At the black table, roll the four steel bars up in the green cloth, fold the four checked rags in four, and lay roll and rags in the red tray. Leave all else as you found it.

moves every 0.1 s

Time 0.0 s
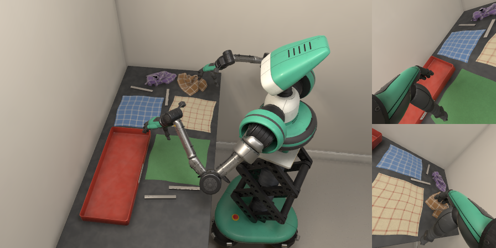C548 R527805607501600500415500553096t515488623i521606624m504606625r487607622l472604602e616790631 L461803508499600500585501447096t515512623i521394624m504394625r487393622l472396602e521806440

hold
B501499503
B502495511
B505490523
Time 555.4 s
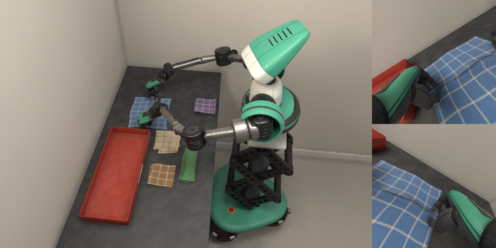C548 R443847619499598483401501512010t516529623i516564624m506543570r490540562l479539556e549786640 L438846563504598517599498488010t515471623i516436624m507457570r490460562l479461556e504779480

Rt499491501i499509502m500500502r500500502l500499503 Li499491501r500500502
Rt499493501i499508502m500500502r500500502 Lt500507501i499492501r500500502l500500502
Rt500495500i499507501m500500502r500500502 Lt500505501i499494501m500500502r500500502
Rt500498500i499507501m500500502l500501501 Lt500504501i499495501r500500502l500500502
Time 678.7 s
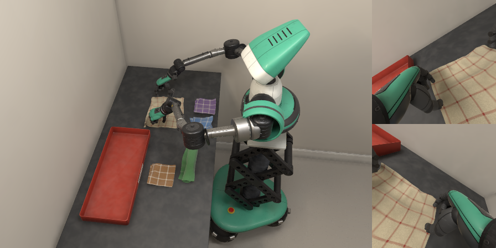C548 R459842619501598482400502506032t515515625i515579626m506544574r490541566l478539560e563782653 L455840564504599517599498489032t515485624i515421625m506456574r490459566l478461560e503769474

R496515502500498501500 L500516501
R498512501 L500512500e500504503
R500510501 L501509500e500502502
R501507500 L500506500e500501502
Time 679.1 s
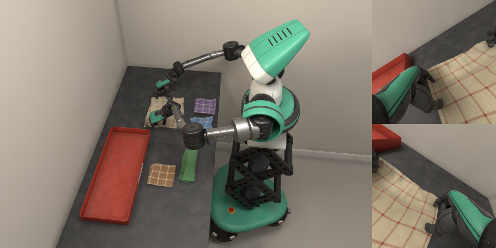C548 R458846619500598482400501505032t515515625i515579625m506544574r490541566l478539560e562784651 L455845564504599517599498489032t515485624i515421625m506456574r490459566l478461560e503771475

R501505500 L500505500
R501505500 L499503500
hold
hold
R501505500500500498500t500503500i500498500 Lt500497500i500502500
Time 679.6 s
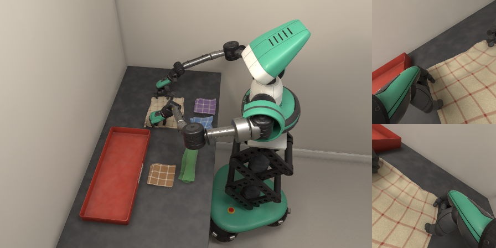C548 R458846619499598482400500505032t515515625i515579625m506544574r490541566l478539560e562784651 L455846564503598517599499489032t515486624i515422625m506456574r490459566l478461560e503771475

Rt500508499i500493500m500500498r500500499l500500499 Lt500492499i500507499m500500498r500500498l501500498
Rt500512498i501489499m500500497r500500497l501500497 Lt501488499i501511499m500500497r500500497l501500497
Rm500500497 Lm500500497r500500497
Rt500508499i501490499m500500497r500500497l501501497 Lt500492499i500507499m500500497r500500497l501500497
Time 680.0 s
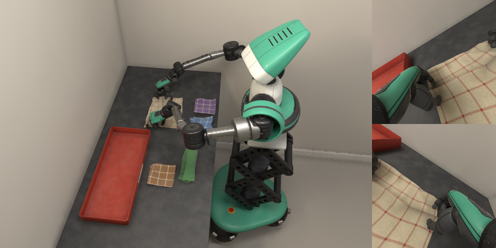C548 R458846619500598482400500505016t516526623i516571625m506544571r491541563l479539557e562784651 L454846564503598517599498489016t516475624i516432624m507456571r490460563l479461557e503771475

Rt500503500i500495500m500500497r499500497l501501497 Lm500500497r500500497
Rm500500497 Lt500498500i500501500r500500498l500500499
Rm500500497r500501497l500501498 Lt499502501i499497501m500500501r500500501l500500501
Rt500499500i499500500m500500499r500500499l500500499 Lt499504501i499496501m500501504r500499503
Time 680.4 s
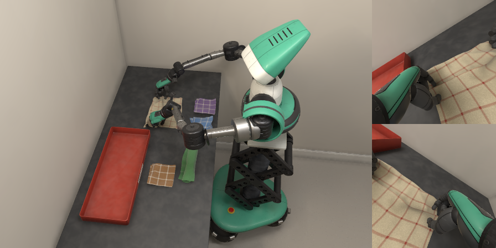C548 R458846619500598482400501505013t516528623i516568625m506544567r490541559l479540554e562784651 L455846564503598517599498489013t516473624i516433624m507456570r490460562l479461556e503771475

Rt499497501i499501501m500500502r500500502l500499502 Lt499505501i499495501m500500505r500499504l500500502
Rt499496501m500500507r500499507l500499506 Lt499500500i500499500r500500503l500500503
Ri499501501 Lt500494499i501504500m499500500r500501500l500500501
Ri499502500m500500503r500500503 Lt500490498i501509499m500500497r500500497l500500498
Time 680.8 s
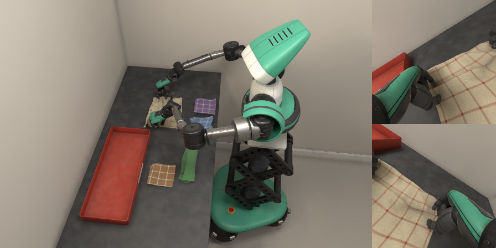C548 R458846619500598482400501505016t515525624i515568625m506543573r490540566l479539559e562784651 L455846564503598517599499489012t516472623i516433625m506457573r490460565l479461558e503771476

Ri499502500m500500501 L500502500t500490498i501509498l501500497
Rt500503500i500498500 Lt501488497i501512497m500500497r500500497
Rt501509499i501492499m500500499r500500499l500500499 Lt500493499i500506499m500500497r500500497l501499498
Rt502515497i502486497m500500497r500500497l500500497 Lt500499500i500501500m500500497l500499498
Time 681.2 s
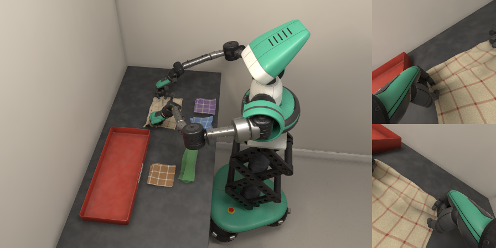C548 R458846619500598482400501505009t515530624i516564624m506543573r490540565l479539559e562784651 L455846564504598517599498489000t516461621i517444622m506456569r490459560l479460555e503771475

Rt501515496i502484496m500500497l501500497 Lt499502501i499498501m500500497r500500497l500500498
Rt501511497i501489497m500500497r500500497 Lt499503501i499497501m500500499r500500499
Rt500504499i500496499m500500497r500500497l501501498 Lt499506502i499495502m500500502r500500502l500500502
Rt500505499m500500497l500500498 Lt499509503i499493503m500500508r500500507l500501506
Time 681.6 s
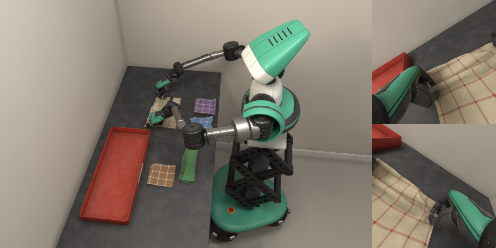C548 R458847619500598482400501505000t516538622i517555622m506543569r490540561l479540555e562784651 L455846564503598517599498489000t515464623i516441624m507457569r490460561l479460555e503771475

Rt500504499i500498500m500500497r500500497l500500498 Lt499509503i499493503
Rt500508498i501494499m500500497l500500498 Lt500502501i499497501
Ri501493498m500500497r500501497l500501498 Lt501492498i501505498m500500499r499500500l500499500
Rt500507498i501494498m500500497l500501498 Lt501486496i501511496m500500497r500500497l501500497
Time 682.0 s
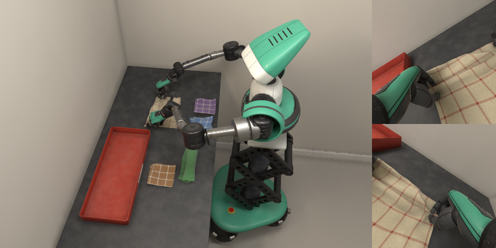C548 R458847619500598482400501505000t516538623i517554623m506543565r490540558l479540553e562784651 L455846564503598517599498489000t516464623i516441624m507457573r490460565l479461559e503771475

Rt500504499i500497499m500501498l500501498 Lt500490498i501508498m500500497l501499497
Rt500502500i500499501r499501499 Lm500500497r500500497
Rt500500501i500501501m500501500r499502500l500501500 Lt500498500i500502500m500500497r500500497l501500498
Rt500499500i500502501m500500502r500501501l500500501 Lt500499500i500501500m500500497l500500498
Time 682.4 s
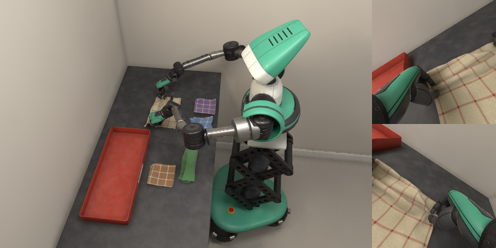C548 R458846619500598482400501505000t516537624i517554624m506544564r490542557l478541552e562784651 L455846564504598517599498489000t516460623i516444624m507456569r490460561l479461555e503771475

Rm500500503r500500502l501499502 Lt499500500i500500501m500500497r500500497l500500498
Rt500501500i500501501m500499504r500499503l501499503 Lt499499500i500501500r500499499l500499499
Rt500506499i500496499 Lt500494498i501505498r500499499
Rt501511497i501492497m500501500r500501500l500501500 Lt501489496i502510496m500499498r500499499l500499499
Rt500512496i501491497m500501498r500501498l500501498 Lm500500497r499499498l500499498
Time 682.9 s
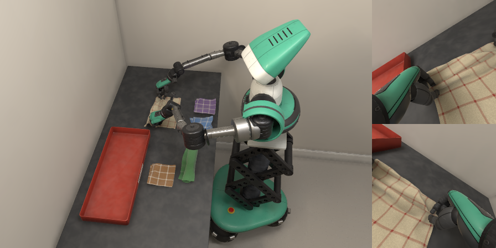C548 R458846619500598482400501505000t516538624i517554624m507544567r490541560l479541554e562784651 L455846564504598517599498489000t516460623i517445624m507456567r490459559l479459554e503771475

Rm500500497r500501497 Lm500500497
Rm500500497l500500498 Lm500499498r500499498l500499498
Rt501512496i502490496r500501498 Lr500499498
Rm500501498 Lm500499499
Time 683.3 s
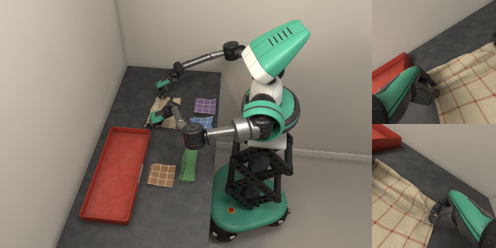C548 R458846619500598482400501505000t516537624i517553624m507545564r490543557l478541552e562784651 L455846564504598517599498489000t516460623i517445624m507455563r490458556l478458551e503771475

Lr500499499
Rl500501499
R501503500 L500501500
R502502500 L501499500
R504500500500501499500 L503497500
R507497500 L505494500
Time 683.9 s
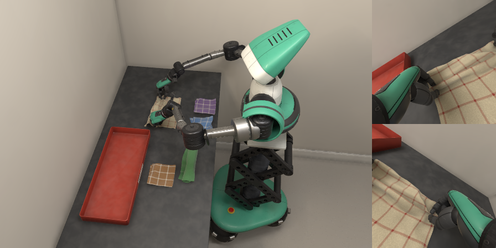C548 R459846619501598482400502506000t516538624i517553624m507545563r490543556l478542551e563784651 L455845564504599517599498489000t516460623i517445624m507455563r490457556l478458551e503771475

R510494499500502500500r500500499 L507492499
R512492499 L511491498
R514493498500502500500 L513493498
R515495498 L515495499
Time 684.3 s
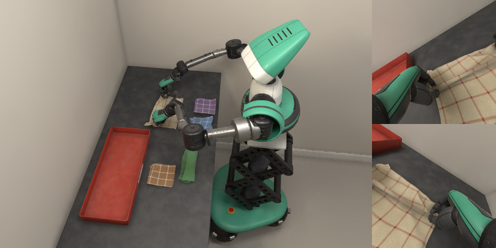C548 R464844619500598482400502508000t516538624i517553624m507545563r490543556l478542551e566783654 L460842563503598517599498489000t516460623i517445624m507455563r490457556l478458551e503770473

R516497498500502500500 L514497498
R516498498 L515497498
R517498498500501500500 L515497498500501500500
R517498498500501499500 L515497498e500496495
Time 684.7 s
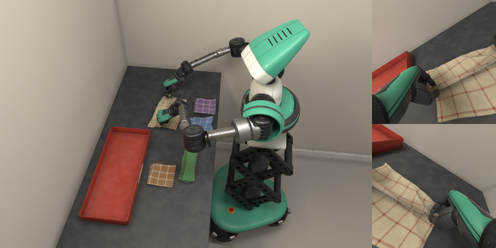C548 R470843618499598483401501510000t516538624i517553624m507545563r490543556l478542551e572782657 L466841562503598517599499488000t516460623i517445624m507455563r490457556l478458551e504769470

R516498498500502499500e510494506 L514497498e500495496
R514498498 L513498498
R510497498500501500500 L510498499
R508499499 L507499500500501499500
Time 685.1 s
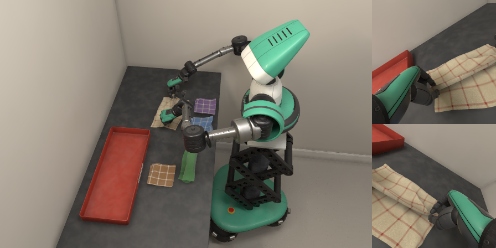C548 R475842617500599483401502512000t516538624i517553624m507545563r490543556l478542551e575780659 L470840562503598517599499488000t516460623i517445624m507455563r490457556l478458551e504768469

L504499500
R502500500
hold
L500500500
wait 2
R500501500 L499501500
